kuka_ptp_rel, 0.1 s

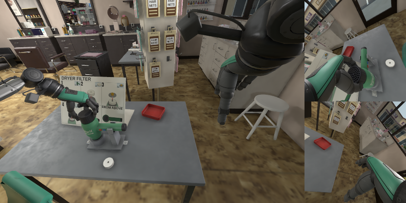R joints 122 35 -84 120 -100 94 -96, 425 -25 355, 0 0 -100, 100 0 0, 96, tips 15 -12 123, 21 106 124, 4 106 125, -13 107 122, -28 104 102. L joints 125 104 -113 101 112 -71 -51, 397 467 190, -2 0 -100, -70 72 1, 51, tips 15 -13 125, 23 -78 125, 6 -79 125, -10 -40 58, -21 -40 52. Torso joints 235. Base. Camera 144 34 542, 74 33 -59, 37 -93 -5

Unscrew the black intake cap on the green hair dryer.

R: PTP_REL {A1 0.05, A2 0.00, A3 0.05, A4 -0.05, A5 0.05, A6 0.03, A7 -0.05}
L: PTP_REL {A1 -1.36, A2 2.21, A3 1.56, A4 4.79, A5 -8.19, A6 2.67, A7 14.94}
L: GRIP(35.7)
L: SET_ring({ring_x -0.3, ring_y -0.8, ring_z -0.9})
